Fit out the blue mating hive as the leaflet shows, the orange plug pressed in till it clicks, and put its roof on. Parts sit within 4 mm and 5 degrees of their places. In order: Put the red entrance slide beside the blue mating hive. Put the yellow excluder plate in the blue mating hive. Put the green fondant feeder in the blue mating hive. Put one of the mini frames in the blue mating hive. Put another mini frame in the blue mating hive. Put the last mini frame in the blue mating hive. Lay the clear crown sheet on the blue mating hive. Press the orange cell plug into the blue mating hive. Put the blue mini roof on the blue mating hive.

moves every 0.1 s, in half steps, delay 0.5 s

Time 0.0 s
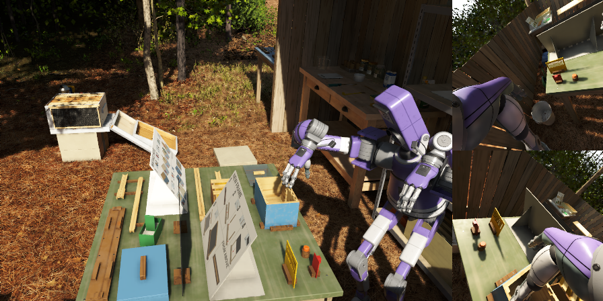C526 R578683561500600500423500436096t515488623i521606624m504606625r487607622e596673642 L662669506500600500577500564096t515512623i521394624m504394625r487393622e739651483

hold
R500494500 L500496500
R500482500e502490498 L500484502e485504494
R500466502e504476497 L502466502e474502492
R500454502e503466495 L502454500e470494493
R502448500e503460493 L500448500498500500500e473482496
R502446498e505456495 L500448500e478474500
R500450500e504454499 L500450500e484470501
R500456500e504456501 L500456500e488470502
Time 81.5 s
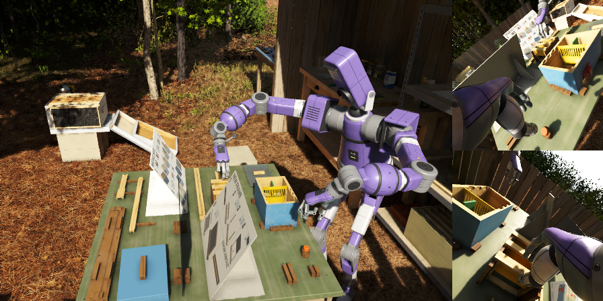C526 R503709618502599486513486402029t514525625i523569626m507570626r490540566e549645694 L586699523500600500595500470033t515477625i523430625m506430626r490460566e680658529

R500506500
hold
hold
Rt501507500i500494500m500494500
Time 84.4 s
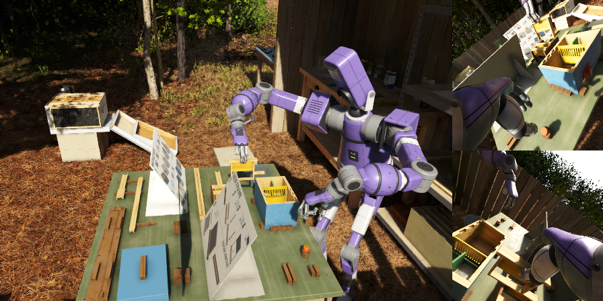C526 R527679598501599487513487402015t515533624i524562625m507563625r490542556e551630694 L586699523500600500595500470033t515477625i523430625m506430626r490460566e680658529

R579500440
R563508451
R543514466
R525518482
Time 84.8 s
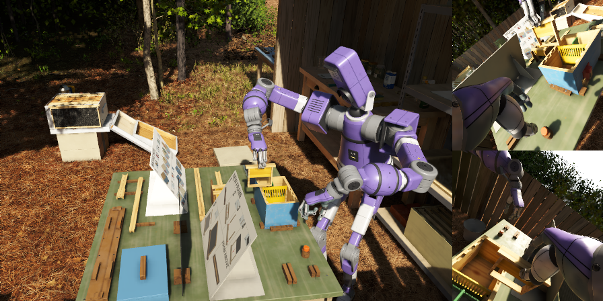C526 R546679583501599487513486402015t515533624i524562625m507563625r490542556e552621683 L586699523500600500595500470033t515477625i523430625m506430626r490460566e680658529

R511514492
hold
hold
hold
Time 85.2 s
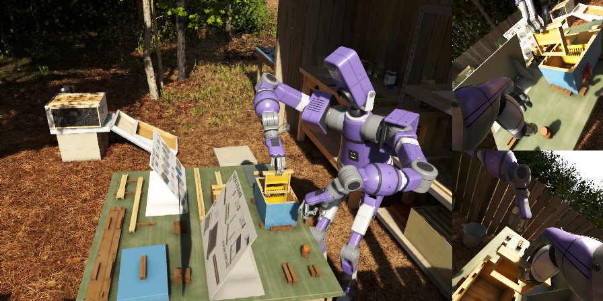C526 R561679572502599487513486402015t515533624i524562625m507563625r490542556e554614672 L586699523500600500595500470033t515477625i523430625m506430626r490460566e680658529

hold
R500522500504500499500e494510491
R500548498506502501500e489522482
R500572498e484536478
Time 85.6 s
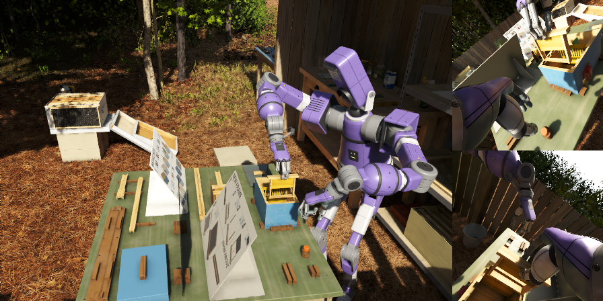C526 R563682570502599486513486402015t515533624i524562625m507563625r490542556e555613670 L586699523500600500595500470033t515477625i523430625m506430626r490460566e680658529

R502582498e481546483
R502582500e481552483
R500568500e484550487
R498556500e487542492
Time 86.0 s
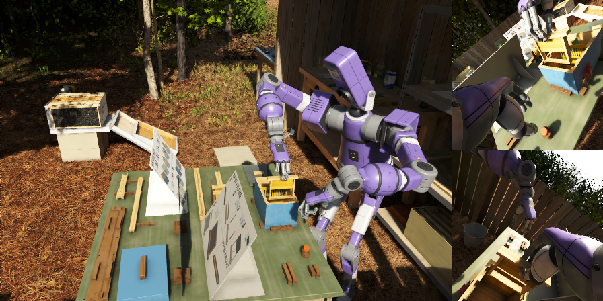C526 R563686570501599488513488401015t515533624i524562625m507563625r490542556e554615668 L586699523500600500595500470033t515477625i523430625m506430626r490460566e680658529

R498538500e490532500
R500520500e494520501
hold
hold
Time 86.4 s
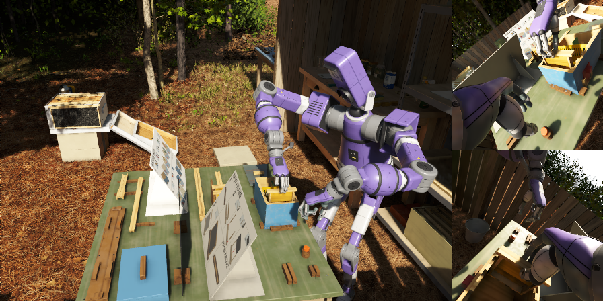C526 R563702570501599489512489401015t515533624i524562625m507563625r490542556e550625665 L586699523500600500595500470033t515477625i523430625m506430626r490460566e680658529

hold
R500500500
R500502500
R500502500500500502500
